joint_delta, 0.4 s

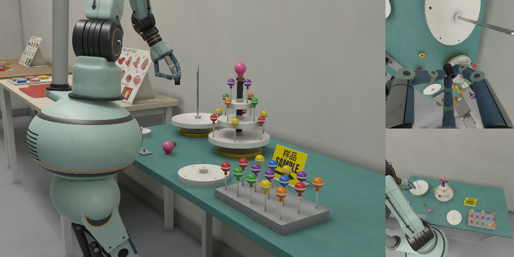R joints -48 29 109 135 -52 -53, 397 257 255, 34 -37 -86, 60 -62 51, 17, tips 0 -17 133, 16 5 149, -15 4 149. Torso joints 313. Base. Camera -503 -1315 499, 51 82 -24, 85 -53 0

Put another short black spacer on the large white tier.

R538526319548416335485t500500500i485497494m515498494
